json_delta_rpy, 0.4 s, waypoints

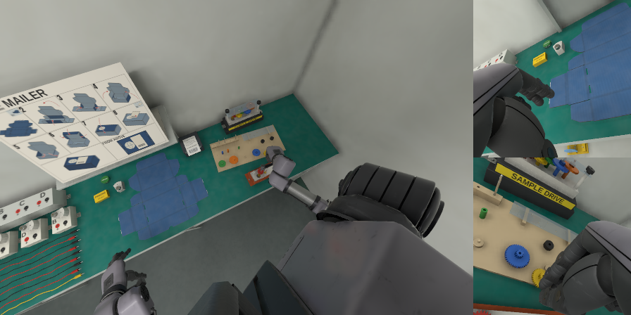R 275 -387 917, 0 0 -100, 71 -71 0, 0, tips 15 40 124, 21 52 126, 5 54 125, -11 40 66, -27 38 59. L 381 347 1005, 0 0 -100, -100 0 0, 96, tips 15 12 123, 26 -105 124, 5 -106 125, -16 -106 122, -40 -102 103. Base. Camera 197 -41 1727, 24 -27 -93, -74 -67 0

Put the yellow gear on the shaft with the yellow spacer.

{"right": {"position": {"x": 13.5, "y": -24.1, "z": 28.3}, "thumb": {"thumb_x": 1.3, "thumb_y": 11.3, "thumb_z": -3.3}, "index": {"index_x": -0.5, "index_y": -5.9, "index_z": -2.5}, "middle": {"middle_x": 0.0, "middle_y": -6.0, "middle_z": -1.6}, "ring": {"ring_x": 0.0, "ring_y": 0.0, "ring_z": -3.0}, "little": {"little_x": 0.0, "little_y": 0.0, "little_z": -3.0}}, "left": {"position": {"x": 0.0, "y": -0.1, "z": 0.0}}}
